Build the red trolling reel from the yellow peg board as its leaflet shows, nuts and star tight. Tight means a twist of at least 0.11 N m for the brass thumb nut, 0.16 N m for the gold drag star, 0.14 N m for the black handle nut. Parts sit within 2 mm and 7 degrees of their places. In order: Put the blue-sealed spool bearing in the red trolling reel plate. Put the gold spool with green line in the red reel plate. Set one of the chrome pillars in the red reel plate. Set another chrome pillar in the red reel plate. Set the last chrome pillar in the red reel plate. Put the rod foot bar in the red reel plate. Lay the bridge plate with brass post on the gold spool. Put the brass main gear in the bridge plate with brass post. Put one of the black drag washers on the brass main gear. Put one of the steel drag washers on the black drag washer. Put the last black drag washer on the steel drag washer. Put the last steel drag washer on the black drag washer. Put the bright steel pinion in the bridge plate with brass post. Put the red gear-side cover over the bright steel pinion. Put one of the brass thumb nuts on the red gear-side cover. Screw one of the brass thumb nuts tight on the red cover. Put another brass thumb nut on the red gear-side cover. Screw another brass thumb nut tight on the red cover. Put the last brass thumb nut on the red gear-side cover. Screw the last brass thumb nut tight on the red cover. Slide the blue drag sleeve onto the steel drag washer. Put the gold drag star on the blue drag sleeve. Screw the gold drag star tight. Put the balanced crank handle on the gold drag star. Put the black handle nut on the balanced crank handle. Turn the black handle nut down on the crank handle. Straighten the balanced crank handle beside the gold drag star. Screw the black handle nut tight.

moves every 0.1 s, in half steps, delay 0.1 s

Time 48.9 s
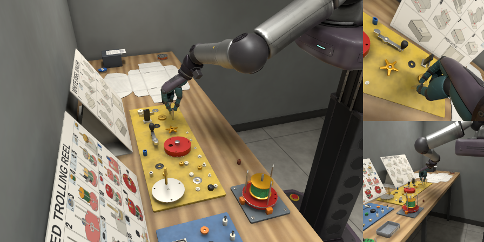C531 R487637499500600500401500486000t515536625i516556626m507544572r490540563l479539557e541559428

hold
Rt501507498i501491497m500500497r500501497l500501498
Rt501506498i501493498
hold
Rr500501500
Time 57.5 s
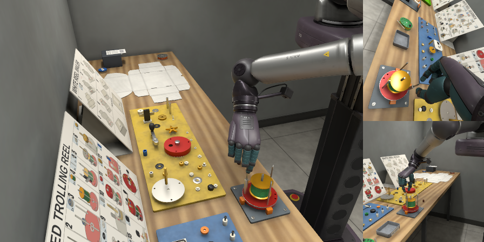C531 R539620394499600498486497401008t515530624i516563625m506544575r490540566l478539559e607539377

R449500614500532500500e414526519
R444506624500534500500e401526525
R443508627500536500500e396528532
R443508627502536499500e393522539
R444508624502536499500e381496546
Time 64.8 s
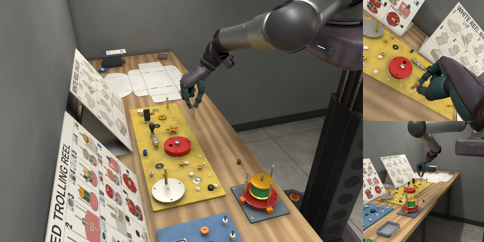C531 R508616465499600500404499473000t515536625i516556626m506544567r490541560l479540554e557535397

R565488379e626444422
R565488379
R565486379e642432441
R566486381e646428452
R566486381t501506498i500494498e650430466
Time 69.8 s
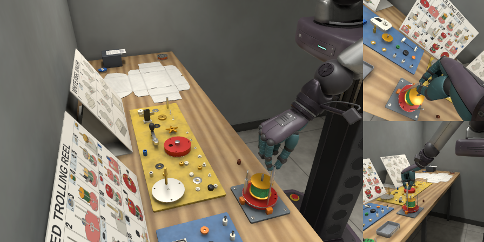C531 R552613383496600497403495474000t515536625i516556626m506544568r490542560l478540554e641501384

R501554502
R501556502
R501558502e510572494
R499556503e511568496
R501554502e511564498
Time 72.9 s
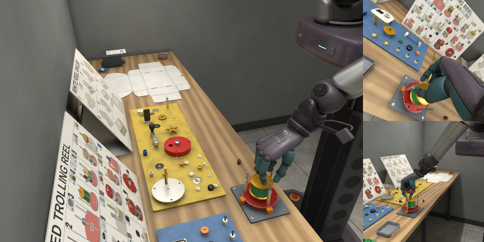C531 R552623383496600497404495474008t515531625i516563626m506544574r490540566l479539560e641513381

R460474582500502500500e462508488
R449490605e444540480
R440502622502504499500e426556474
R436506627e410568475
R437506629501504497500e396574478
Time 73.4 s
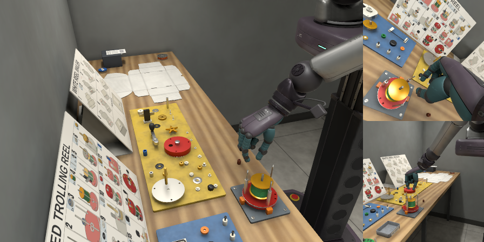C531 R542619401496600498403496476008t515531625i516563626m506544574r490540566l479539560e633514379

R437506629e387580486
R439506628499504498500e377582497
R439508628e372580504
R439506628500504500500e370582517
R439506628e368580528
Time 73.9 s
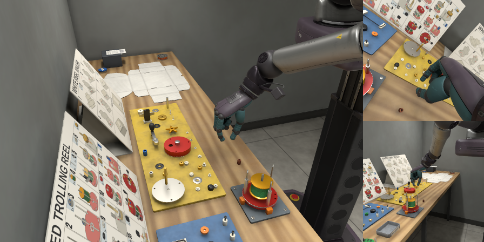C531 R529621427497600498403497478008t515531625i516563626m506544574r490540566l479539560e609530376

R439506628502504499500e364572542
R439506628e351550554
R439506628e344530566
R440506629500502500500e352530577
R440506629500504500500e369536585
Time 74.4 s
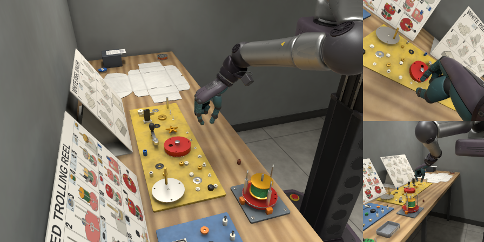C531 R516622453498600499402498480008t515531625i516563626m506544574r490540566l479539560e579543385

R440506629e386542589
R441506627502504499500e397540597
R439506628502504499500e405536601
R439506628e412530606
R439506628500504500500e420526611
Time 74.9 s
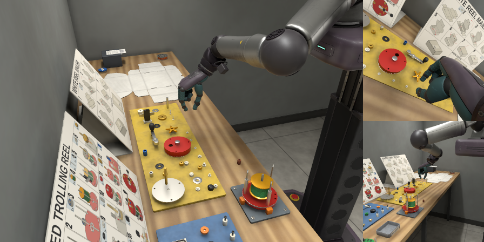C531 R503624479499600499402499482008t515531625i516563626m506544574r490540566l479539560e555551404

R441506627e428522613
R441506627500504500500e434516616
R441506627e441512619
R441506627502504499500e449508621
R442506621e459504618
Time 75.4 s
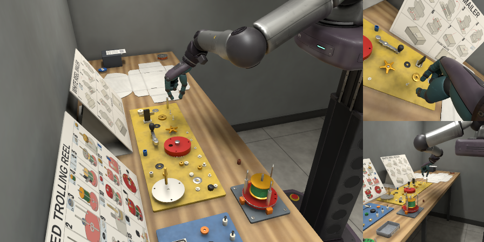C531 R490625504500600499401500484008t515531625i516563626m506544574r490540566l479539560e539555428

R449506610e469502607
R461510584501502502500
R475514555501502502500
R487512529
hold
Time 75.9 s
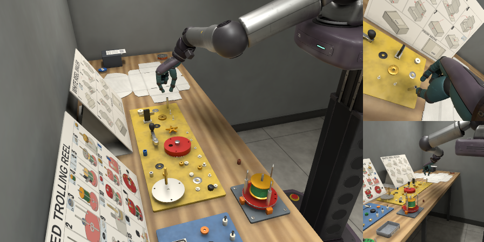C531 R481627523501600499401501486008t515531625i516563626m506544574r490540566l479539560e533556449

hold
R502500499
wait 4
R503498498
hold
hold
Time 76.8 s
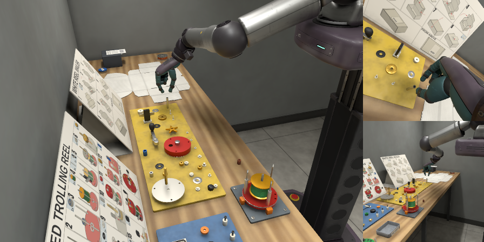C531 R481628524500600500401500486008t515531625i516563626m506544574r490540566l479539560e532556450

hold
hold
R502514499
R502530499
R503540501
R503540501
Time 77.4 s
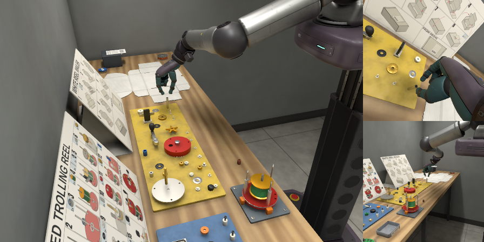C531 R481631523500600500401500486008t515531625i516563626m506544574r490540566l479539560e533557450

R503532501e509520504
R502524499
hold
R503506501
hold
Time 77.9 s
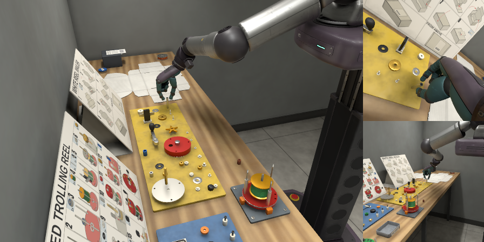C531 R481637523500600500401500486008t515531625i516563626m506544574r490540566l479539560e534560451

hold
hold
Rt500506500i500494500
hold
Rt500506500i500494500
Rt500506500i501493500
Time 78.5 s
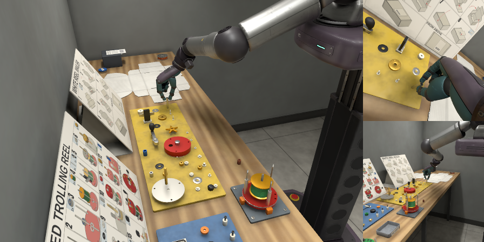C531 R481637524500600500401500486001t515535625i516558626m506544574r490540566l479539560e534560451

Rt500503499i500497499
Rt501506498i501493497m500500498r500500498l500500498
Rt501506497m500500497r500500497
Rm500500497l501500497
Rm500500497r500500497
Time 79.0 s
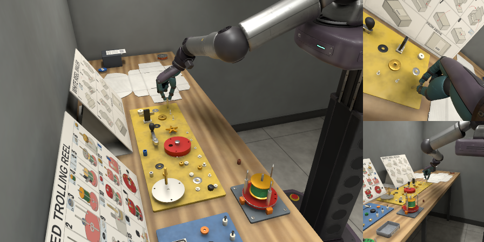C531 R481637523500600500401500486000t515537624i516556626m506544572r490540564l479539558e534560451

Rm500500497r500500497l500500498
hold
Rm500500497r500501498l500501498
hold
R502492499
R502480499
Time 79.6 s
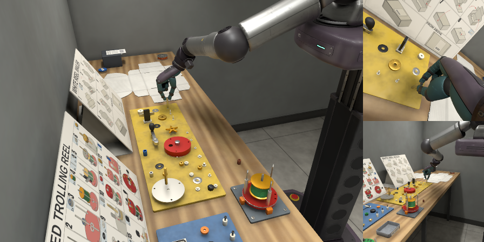C531 R481637524500600500401500486000t515537624i516557626m506544567r491541560l479540554e534560451

R502470499
R503464501
R504458500
R504448495500502500500
R513438478500506500500e499476459
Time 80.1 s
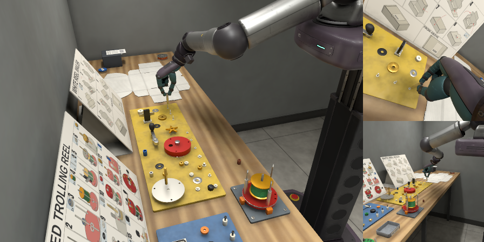C531 R481631523500600500401500486000t515537624i516557626m506544567r491541560l479540554e533557450

R530436452500512500500e507476426
R547442423500518500500e521478392
R561458400500524500500e536476369
R570474388500526500500e552478357
R575484383499528498500e565476356
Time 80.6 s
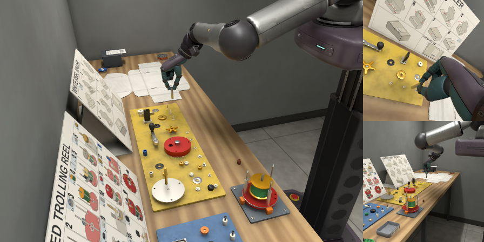C531 R488619511500600500400500497000t515537624i516557626m506544567r491541560l479540554e535552434

R576488382499528498500e576470359
R575488383499528498500e587462362
R575488383499528498500e598452367
R575488383499528498500e609446374
R575486383499528498500e618434382
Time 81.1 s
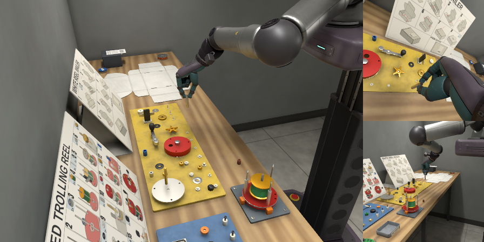C531 R503617486500600500402500517000t515537624i516557626m506544567r491541560l479540554e551546405

R575486383499528498500e628422391
R575486383500528500500e635408405
R575488383500528500500e637392421
R575488383502528499500e638378438
R575488383501530497500e630364460
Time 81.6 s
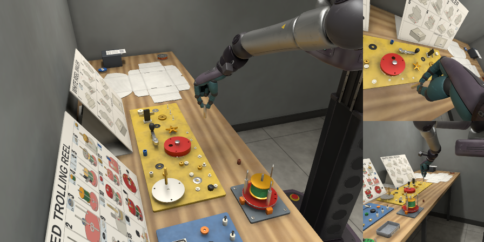C531 R518614461499600500407499537000t515537624i516557626m506544567r491541560l479540554e577530383

R575486383501530497500
R575486383499528498500
R573486384500528500500
R574486386500528500500
R573486384500528500500
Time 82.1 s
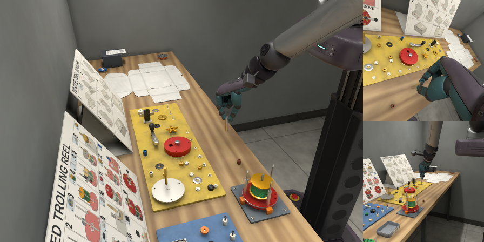C531 R533612437500600500417500556000t515537624i516557626m506544567r491541560l479540554e601501380

R575486383499528498500
R575486383501528497500e518410543
R575486383501530497500e513430537
R572486387502528499500e512452528
R567488394500526500500
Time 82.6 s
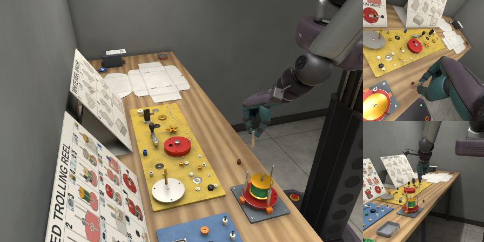C531 R548609412500600500430500571000t515537624i516557626m506544567r491541560l479540554e608480388

R556496415500522500500
R539510444499516498500
R522518471
hold
hold
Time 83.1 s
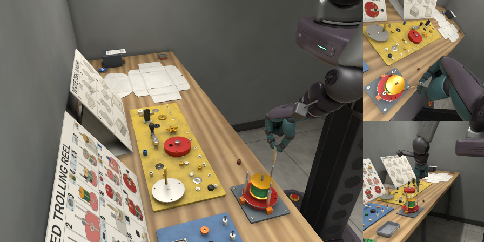C531 R558610397500600500439500580000t515537624i516557626m506544567r491541560l479540554e610477389

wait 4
R499498503
hold
R498498504
hold
R499500503
hold
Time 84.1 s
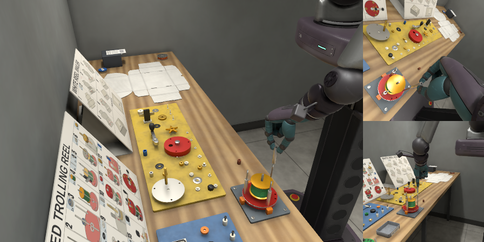C531 R557611398500600500439501580000t515537624i516557626m506544567r491541560l479540554e610478389

hold
R504500502503500501500
R505500501505500501500
hold
R503500501
R501500502501500502500
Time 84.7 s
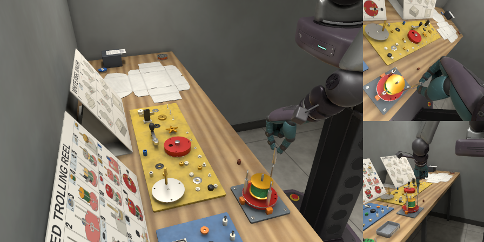C531 R558611398500600502440498580000t515537624i516557626m506544567r491541560l479540554e611479388

hold
hold
hold
R501502502
hold
R501504502
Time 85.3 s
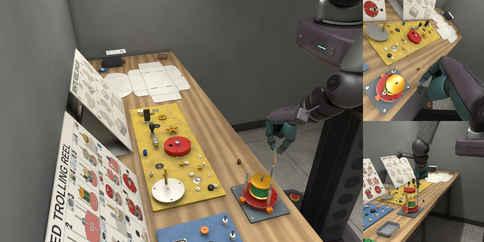C531 R558611398499600502440498580000t515537624i516557626m506544567r491541560l479540554e611480388

R499504503
R499504503
R499504503
R501504502
R501504502
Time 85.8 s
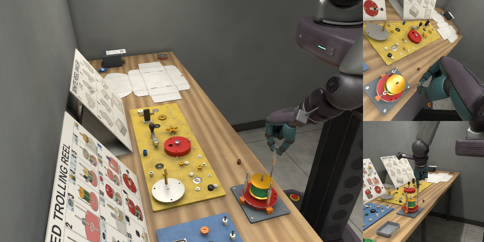C531 R558612398499600502440498580000t515537624i516557626m506544567r491541560l479540554e611480387

hold
hold
R501500502
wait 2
R501514502
R501532502
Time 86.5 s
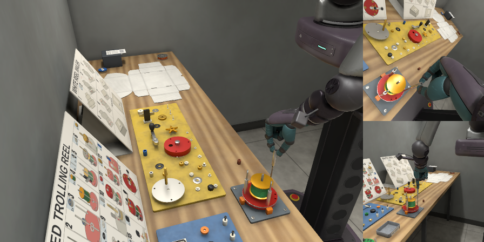C531 R558613398499600502440498580000t515537624i516557626m506544567r491541560l479540554e611481387

R502548503
R502554503
R502556503
R501556502
R501556502
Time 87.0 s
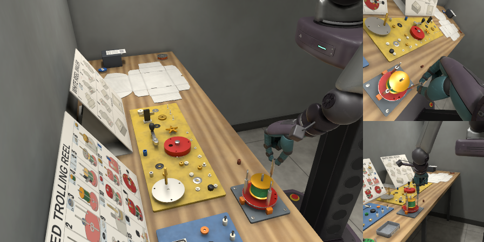C531 R558622398499600502440498580000t515537624i516557626m506544567r491541560l479540554e610489383

R501554502
R501544502
R501532502
R501518502
hold
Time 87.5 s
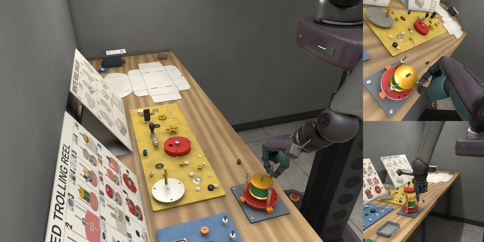C531 R558632398499600503439498580000t515537624i516557626m506544567r491541560l479540554e610499379

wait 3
Rt500502500i500496499
Rt500499500i500499500
Rt500498500i500502500
Rt500496500i499504500
Rt500496500i499504500
